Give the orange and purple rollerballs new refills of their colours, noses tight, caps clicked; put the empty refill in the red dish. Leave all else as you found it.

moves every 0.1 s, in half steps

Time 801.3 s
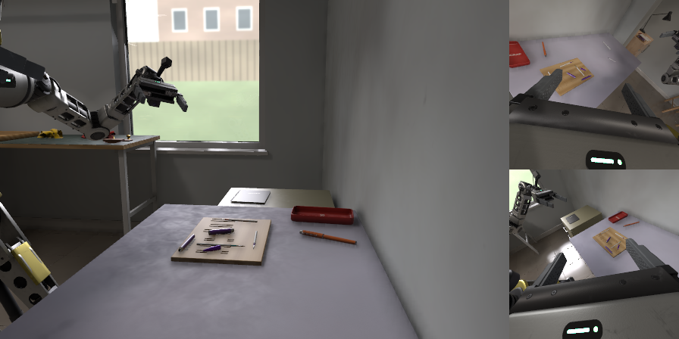C510 R417489399555536575581499441110e355533350 L448501512540537416415480451110e365521584

B549497427
B547497428
B544497433
R497500499 B539497441
B533498451
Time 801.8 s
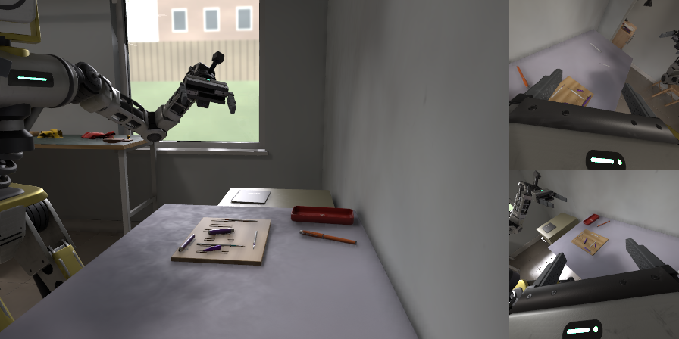C510 R422489379572536559563499423110e350533347 L480502480518537409406480474110e420521570

B524499463
B515500477
R499498503 L497500504 B506500491
R501500502
R501500502 L499498503
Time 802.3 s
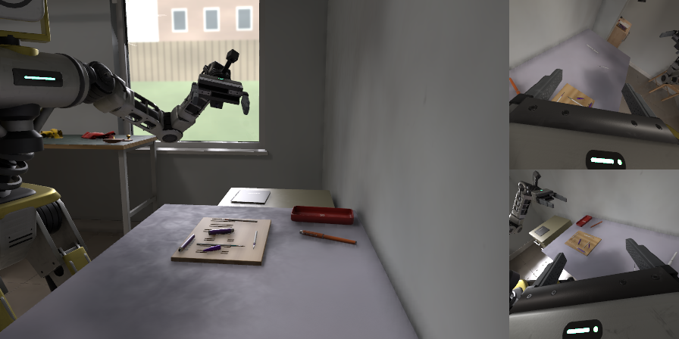C510 R423489374576536555559499419110e348533346 L486502472512537408404480479110e435521563

hold
hold
hold
hold
R505510506506500504500 L514512498505496502500
R512522512514500507460 L531528496513492505460
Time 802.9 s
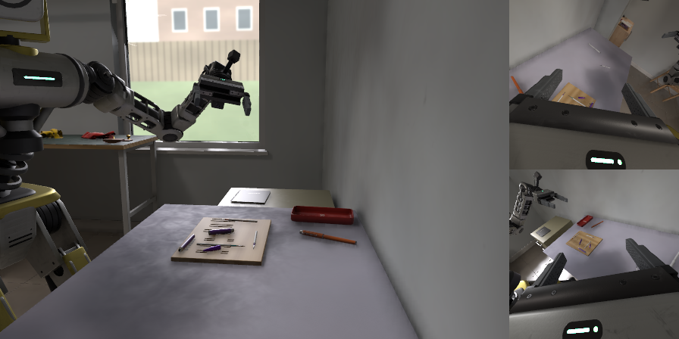C510 R423490375575536556559503419110e348534346 L488503472514540409405480477110e435520563

R519534517522500509460 L545540497522488505460
R524542524528500513460 L551544496529486506460
R526546527531500514460 L552544498531484505464
R526548527532498516463 L550544499531482501500
R525548526532498516500 L547544500532480498500
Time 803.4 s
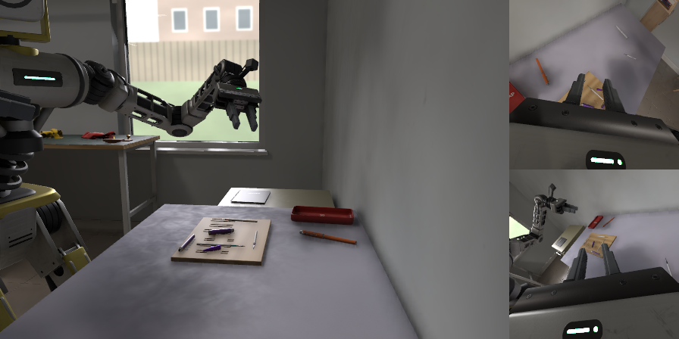C510 R430502382570528566557532425028e346541354 L502515471524563426410486458034e444516558

R527548525532498516500 L546540498532480498500
R528548527532498516500 L546540498530480499500
R526548527532498516500 L547540500530480497500
R525550526531498519500 L549544501530478497500
R527548525531496519500 L555548500530476497500
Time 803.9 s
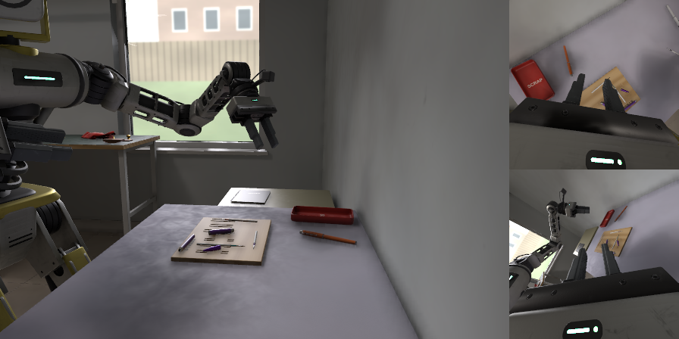C510 R437515389565518574551562440028e345547363 L515527471537580453420502440034e453514549

R527548525530496517500 L563556497526474499500
R527548525528496518500 L569564496520474500500
R525548526529496519500 L572572493511476504500
R527546525529494519500 L573576490499476507500
R527548525529494519500 L569580487492478511500
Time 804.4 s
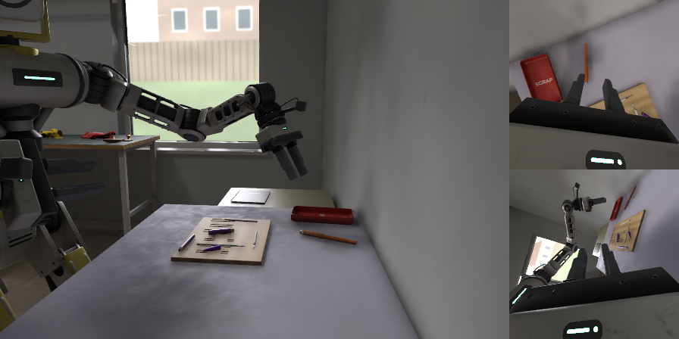C510 R445528396559507581541583463028e348552369 L534545469542586471436506424034e460517535

R526548527529494519500 L565584487488480512500
R526548527529494519500e523518531 L557586491492478511500
R527546525528492518500 L546586494497478508500
R526546523526492519500 L530572497502482504500
R524544522525492519500 L513552500502488499500
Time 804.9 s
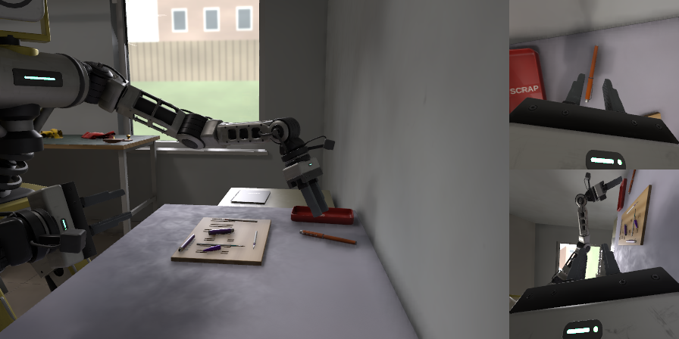C510 R452541403553494585526596490028e354556376 L546566467540588476450499413034e463520520

R517534518520494515500 L503526501501494497500
R513524514513496509500 L500510500
R508512507506498504500 L500500500500500500500
hold
L500500500
hold
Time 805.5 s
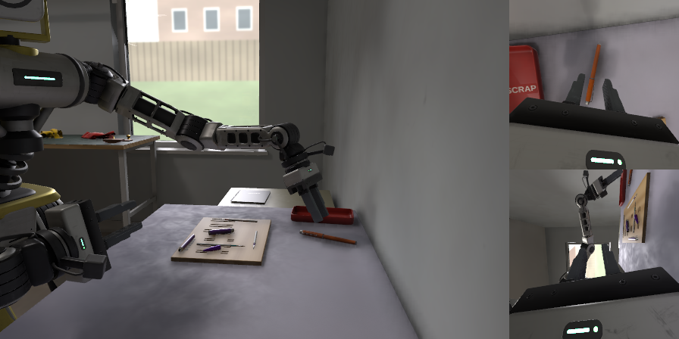C510 R455546406551490586521598499028e358557379 L546569467541588477451500413034e462521519

R499500498 L500502500500500500492
L502516499
L502530499
L503540501
L505542502
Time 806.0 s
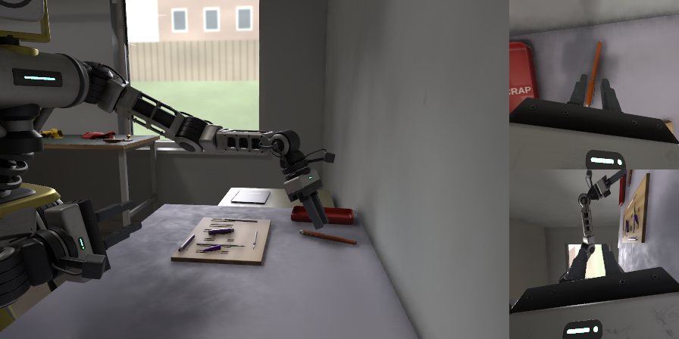C510 R455546405551490585521598499028e358557379 L546574467541588477451500413026e462523517

L504532498
L503520496
L504512498
L504510500
L502504499
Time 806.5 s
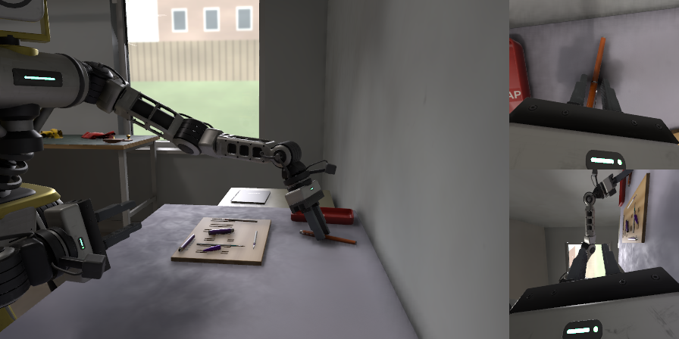C510 R455546405551490586521598499028e358557379 L547580467541588477451500413026e462524514

hold
L500504500
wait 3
L500502500500500500474
hold
hold
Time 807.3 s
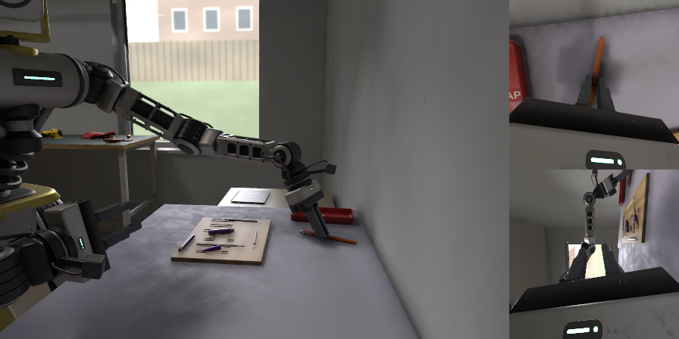C510 R455546405551490585521598499028e358557379 L547580467541588477451500413011e462524514

hold
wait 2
L500482500501502502500
L497462499503506501500
L485444492505518497500
L467442487509528496500
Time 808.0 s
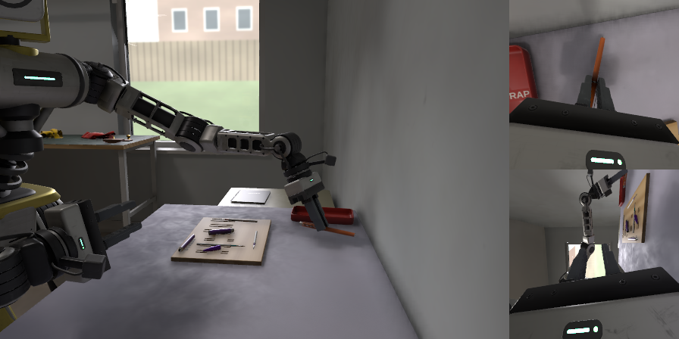C510 R455546405551490586521598499028e358557379 L546573466540589476446502416011e462522517

L454448482511532495500e494500534
L446456479513534494500e492504530
L443462478514534493500
L441464477514532491500
L439470473514532491500
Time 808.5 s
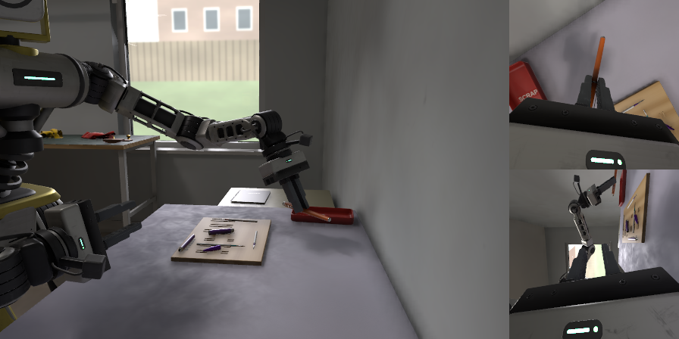C510 R455546405551490586521598499028e358557379 L532561461539589475424516437011e461522526

L437472474514532491500
L437474474514534491500
L436476473512534492500
L435476471511534495500
L435478469510534498500
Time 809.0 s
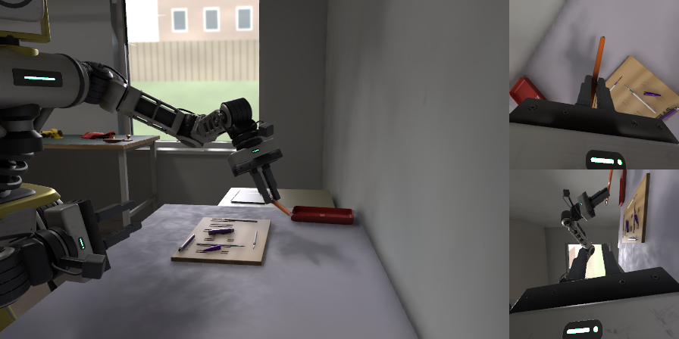C510 R455546405551490586521598499028e358557379 L514553454538589474410528466011e460521530

L434480467508534498500
L434480467505536502500
L434482467504536503500
L433484465502536504500
L433484465500536504500
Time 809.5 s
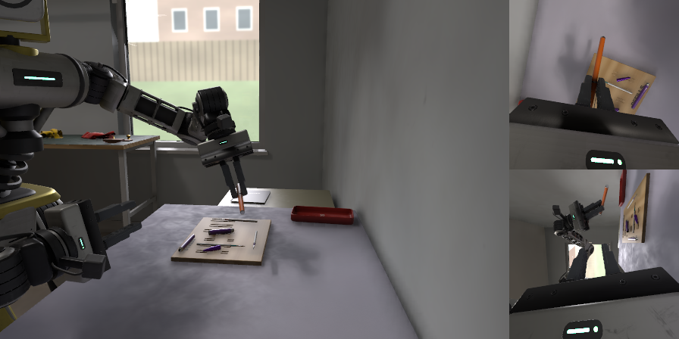C510 R455546405551490586521598499028e358557379 L496548445528590467404529499011e461519529

L436484466498536505500
L437486465498536505500
L436488462495536504500
L437488459495536503500
L438490458494536501500
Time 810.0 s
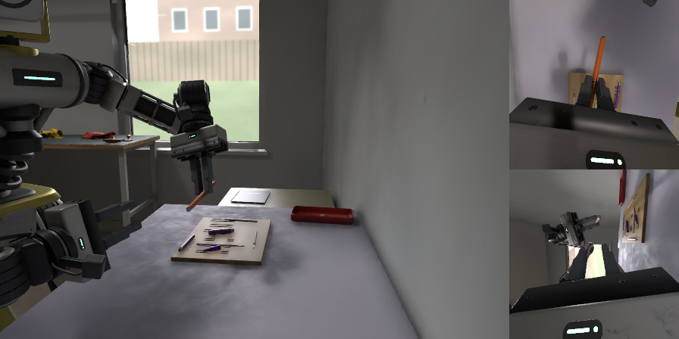C510 R455546405551490586521598499028e358557379 L478545435511590458408526531011e462520525

L441492455495536498500
L447496454496532497500
L461498459496522497500
L476502467497512499500
L489502481
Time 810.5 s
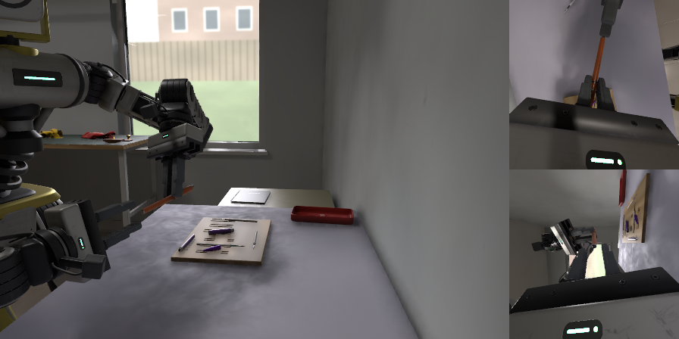C510 R455546405551490586521598499028e358557379 L466544424502588453419529551011e463521517

hold
hold
hold
hold
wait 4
L491502486
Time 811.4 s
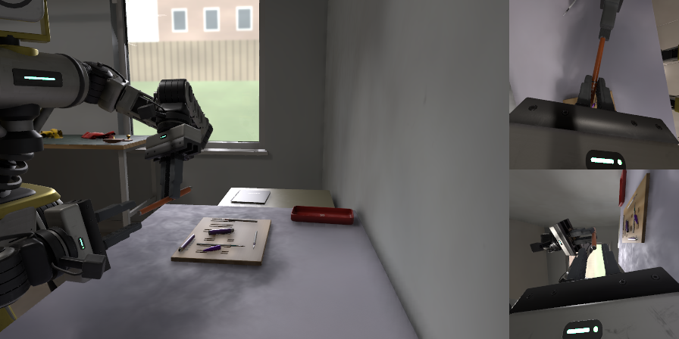C510 R455546405551490586521598499028e358557379 L465544423502588453419529551011e463521516

L484504475
L479504470
L483502473499500498500
L491502485
hold
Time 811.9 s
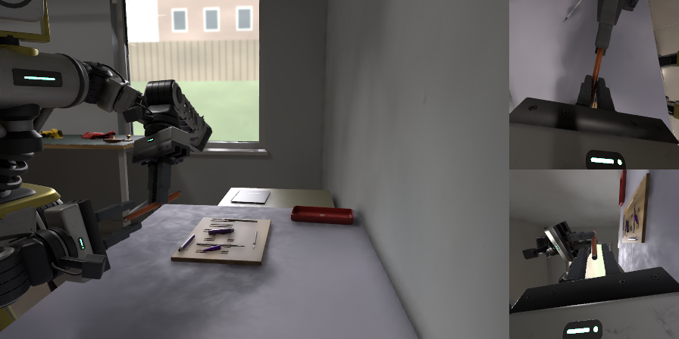C510 R455546405551490586521598499028e358557379 L461545416502588453419530551011e463522510

L500500500
R500500500501500502472
hold
R500500500500500500500
hold
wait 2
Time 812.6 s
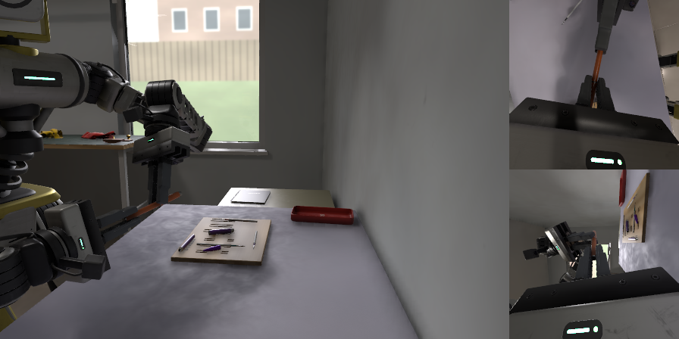C510 R455546405551490585520598499008e358557379 L461545416502588453419530551011e463522510

L504500509
L511498519e497504517
L516496525
L522496532
L520496533
